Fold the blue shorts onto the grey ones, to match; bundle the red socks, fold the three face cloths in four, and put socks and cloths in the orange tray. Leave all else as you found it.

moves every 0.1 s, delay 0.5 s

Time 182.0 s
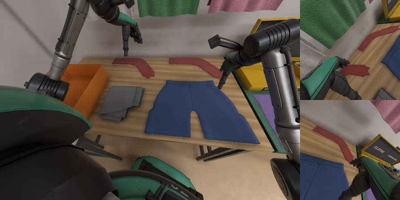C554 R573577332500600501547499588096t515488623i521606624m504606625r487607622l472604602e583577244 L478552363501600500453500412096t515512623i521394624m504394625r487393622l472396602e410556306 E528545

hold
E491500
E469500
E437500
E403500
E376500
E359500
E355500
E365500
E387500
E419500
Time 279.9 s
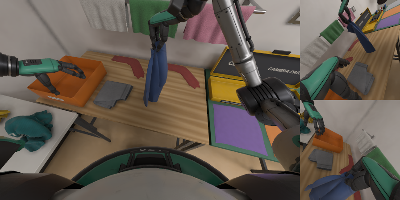C557 R507553348489599508422487562000t516534625i519550625m504548626r488547621l472549609e584561291 L419577319513598511424517437096t515512623i521395624m504394625r487393622l472396602e375512222 E500554

hold
hold
hold
hold
hold
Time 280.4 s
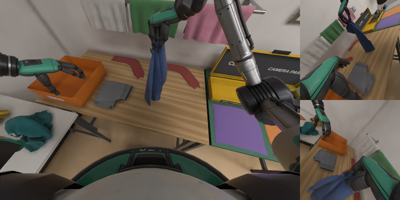C557 R507553348488599507417486554000t516534625i519550625m504548626r488547621l472549609e584561291 L419577319513598511424517437096t515512623i521395624m504394625r487393622l472396602e375512222 E500554

hold
hold
hold
hold
hold
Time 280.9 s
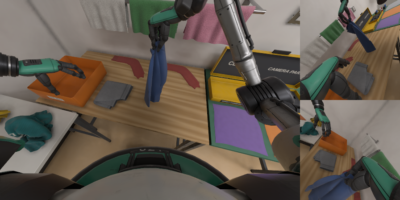C557 R507553348488599507417486554000t516534625i519550625m504548626r488547621l472549609e584561291 L419577319513598511424517437096t515512623i521395624m504394625r487393622l472396602e375512222 E500554

hold
hold
hold
hold
hold
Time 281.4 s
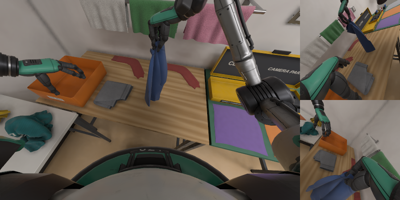C557 R507553348488599507417486554000t516534625i519550625m504548626r488547621l472549609e584561291 L419577319513598511424517437096t515512623i521395624m504394625r487393622l472396602e375512222 E500554

hold
hold
hold
hold
hold
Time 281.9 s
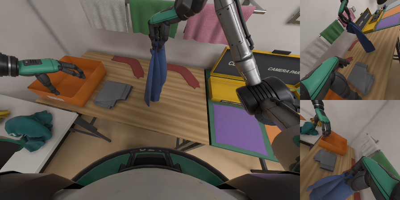C557 R507553348488599507417486554000t516534625i519550625m504548626r488547621l472549609e584561291 L419577319513598511424517437096t515512623i521395624m504394625r487393622l472396602e375512222 E500554

hold
hold
hold
hold
hold
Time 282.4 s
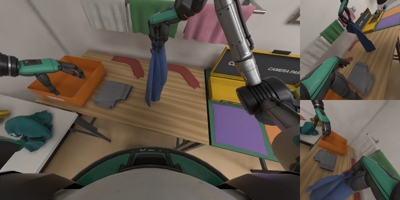C557 R507553348488599507417486554000t516534625i519550625m504548626r488547621l472549609e584561291 L419577319513598511424517437096t515512623i521395624m504394625r487393622l472396602e375512222 E500554

hold
hold
hold
hold
hold
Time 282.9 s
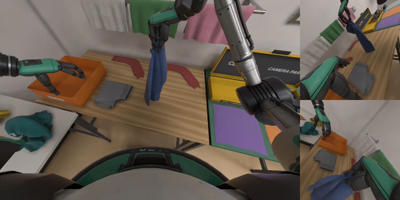C557 R507553348488599507417486554000t516534625i519550625m504548626r488547621l472549609e584561291 L419577319513598511424517437096t515512623i521395624m504394625r487393622l472396602e375512222 E500554

hold
hold
hold
hold
hold
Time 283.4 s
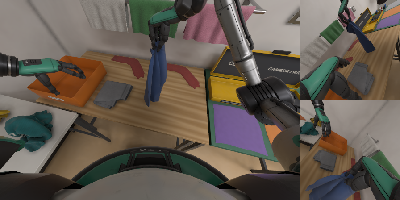C557 R507553348488599507417486554000t516534625i519550625m504548626r488547621l472549609e584561291 L419577319513598511424517437096t515512623i521395624m504394625r487393622l472396602e375512222 E500554

hold
hold
hold
hold
hold
